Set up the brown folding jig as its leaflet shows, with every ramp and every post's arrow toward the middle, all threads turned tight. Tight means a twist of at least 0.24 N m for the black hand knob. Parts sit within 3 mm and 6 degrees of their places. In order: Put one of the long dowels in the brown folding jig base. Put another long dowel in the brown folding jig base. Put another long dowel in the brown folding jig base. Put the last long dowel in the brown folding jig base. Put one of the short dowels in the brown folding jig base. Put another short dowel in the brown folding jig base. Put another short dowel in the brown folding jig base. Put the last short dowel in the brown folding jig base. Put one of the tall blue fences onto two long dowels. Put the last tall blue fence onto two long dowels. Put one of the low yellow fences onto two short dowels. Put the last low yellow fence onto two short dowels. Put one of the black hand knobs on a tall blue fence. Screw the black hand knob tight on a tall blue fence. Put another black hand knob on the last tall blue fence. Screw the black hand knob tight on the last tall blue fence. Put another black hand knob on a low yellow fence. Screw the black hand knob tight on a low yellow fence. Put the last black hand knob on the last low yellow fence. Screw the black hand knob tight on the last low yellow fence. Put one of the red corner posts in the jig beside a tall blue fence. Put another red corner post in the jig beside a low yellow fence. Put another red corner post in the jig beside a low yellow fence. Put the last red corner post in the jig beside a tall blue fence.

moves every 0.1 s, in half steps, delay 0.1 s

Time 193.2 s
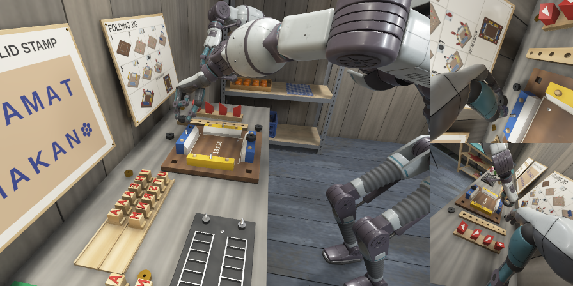C530 R499567543501600500466500406119t522465639i530650640m506651641e603540610 L473589455474587458586501449014t521467653i523419655m509445579e568509370

L512512478
L504512490498496498500
L500506496
hold
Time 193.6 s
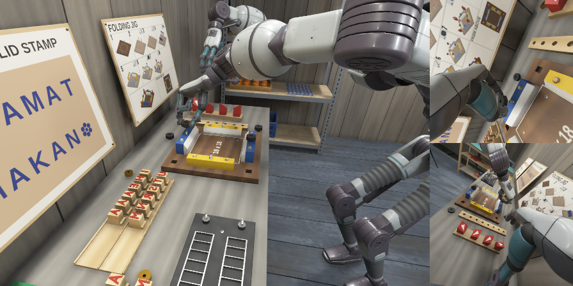C530 R499567543501600500466500406119t522465639i530650640m506651641e603540610 L476590448477587456589501455015t521467653i523419655m509444579e569509366

hold
hold
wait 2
L500502502
L500506502
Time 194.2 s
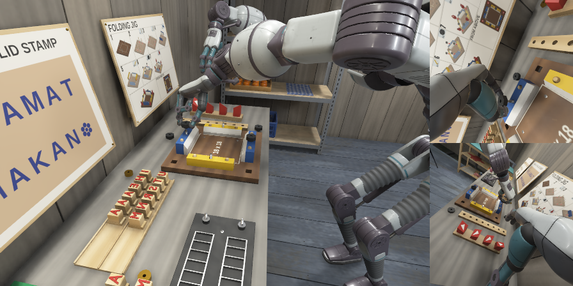C530 R499567543501600500466500406119t522465639i530650640m506651641e603540610 L476591448477586455590500456015t521467653i523419655m509444579e569509367

L502510502
L502510500
L500510500
L500510500
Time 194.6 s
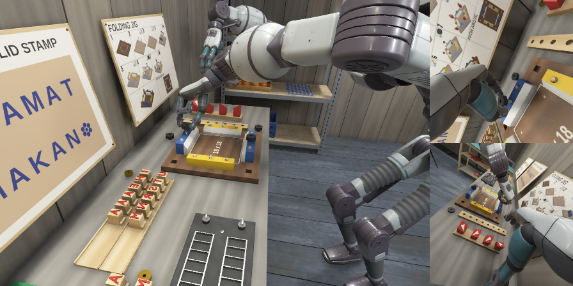C530 R499567543501600500466500406119t522465639i530650640m506651641e603540610 L476593449477586455590500456015t521467653i523419655m509444579e569510367

L500510500
L500510500
L500510500
L500510500
